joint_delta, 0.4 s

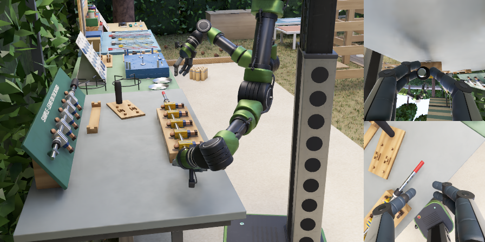R joints 25 -9 129 45 -92 100, 462 -298 986, 37 -8 -93, -48 -87 -12, 33, tips 0 -26 145, 12 24 147, -12 25 146. L joints 71 13 72 64 -105 139, 329 480 872, 11 -81 -58, 99 8 7, 19, tips 0 19 145, 12 -16 145, -12 -19 147. Torso joints 680. Base. Camera 174 1783 1514, 13 -93 -35, -99 -13 -3

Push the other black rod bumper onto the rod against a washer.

R500500500500500500501t500501500i500500500m500500500 L426399699425545523485t500496499i500500500m500509497 B500500500
